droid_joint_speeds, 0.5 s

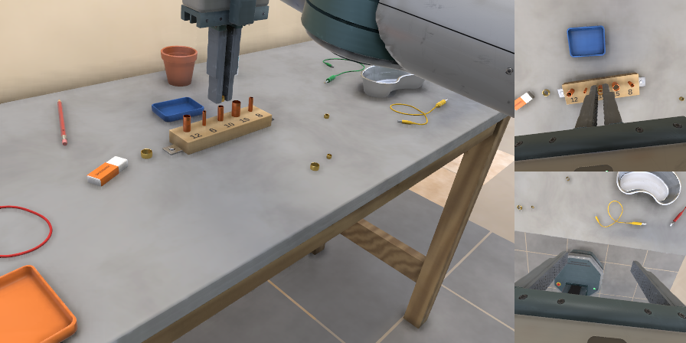R joints 115 35 -89 99 113 -102 67, 567 -171 1070, 0 0 -100, 0 -100 0, 128. L joints 98 11 -93 38 94 -93 27, 826 164 919, 5 0 -100, 0 -100 0, 11. Torso joints 574. Camera 303 601 1194, 59 -61 -52, -68 -73 8

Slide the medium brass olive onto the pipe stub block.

[0.00, 0.00, 0.00, 0.00, 0.00, 0.00, 0.00, 0.00, -0.02, 0.02, 0.00, 0.03, -0.01, 0.02, 0.02, 1.00, 0.000]
